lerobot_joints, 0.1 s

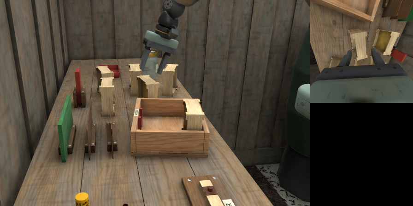R joints 9 36 -19 94 33 38 -149, 625 -208 148, 33 2 -94, 92 21 33, 60. Torso joints 576. Camera 779 827 437, -15 -92 -37, -99 16 1
{"j1.pos": 9.2, "j2.pos": 36.4, "j3.pos": -18.7, "j4.pos": 93.8, "j5.pos": 32.8, "j6.pos": 37.6, "j7.pos": -148.7, "grip.pos": 55, "t1.pos": 575.9}

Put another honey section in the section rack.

{"j1.pos": 9.8, "j2.pos": 38.4, "j3.pos": -17.5, "j4.pos": 93.3, "j5.pos": 33.5, "j6.pos": 36.0, "j7.pos": -149.1, "grip.pos": 55, "t1.pos": 575.9}
